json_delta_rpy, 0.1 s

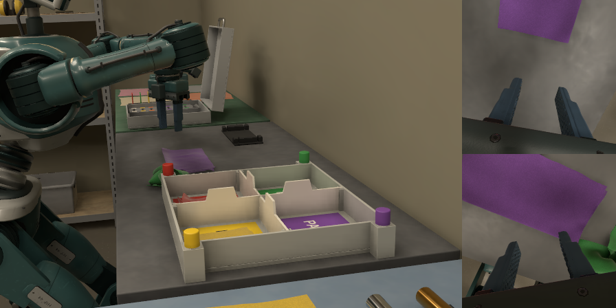R 331 64 111, 0 2 -100, 60 -80 -1, 50. L 348 276 102, -1 0 -100, -100 -1 1, 44. Base. Camera 232 -1376 401, 17 95 -25, 98 -19 -4

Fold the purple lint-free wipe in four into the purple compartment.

{"right": {"position": {"x": 2.4, "y": 4.6, "z": 2.1}, "rotation": {"roll": -0.2, "pitch": -0.1, "yaw": -3.6}, "grip": 0.48}, "left": {"position": {"x": 5.1, "y": 7.0, "z": 1.2}}}
